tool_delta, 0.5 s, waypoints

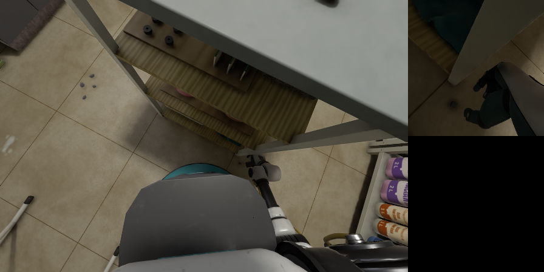R 306 885 2, -20 95 -23, 23 27 93, 21, tips 15 22 125, 15 72 126, 6 44 74, -10 40 66, -22 39 60. Base. Head -5 50. Camera 994, 4 98 17, 100 -4 0

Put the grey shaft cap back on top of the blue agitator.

R501501579500500499496t500503500i500497500m500500500r500500500l501500500 B500500500
